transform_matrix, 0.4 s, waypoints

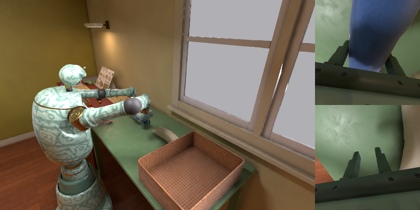R 486 -254 148, 0 -1 -100, 100 1 0, 33. L 572 17 98, 2 -23 -97, 100 1 2, 71. Base. Camera -78 -1149 819, 55 72 -43, 80 -61 0
right matrix: -0.007 1.000 -0.002 0.486 1.000 0.007 -0.013 -0.254 -0.013 -0.002 -1.000 0.148; gripper: 0.033
left matrix: -0.004 1.000 0.018 0.572 0.973 0.008 -0.232 0.017 -0.232 0.016 -0.973 0.098; gripper: 0.071
base: 0.000 0.000 0.000

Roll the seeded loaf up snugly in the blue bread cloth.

left matrix: 0.007 1.000 0.030 0.597 0.973 0.000 -0.232 0.018 -0.232 0.031 -0.972 0.076; gripper: 0.070
